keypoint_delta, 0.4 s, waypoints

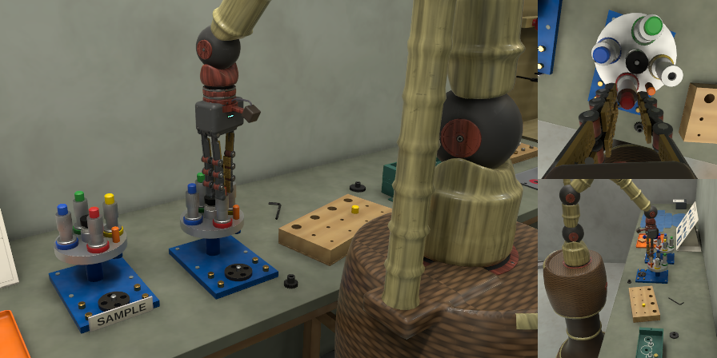R -91 428 1027, 0 100 0, 59 0 81, 26. Base. Camera 618, 0 37 93, 100 -1 0

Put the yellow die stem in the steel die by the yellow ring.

R503477503501500499501500499 B500500500
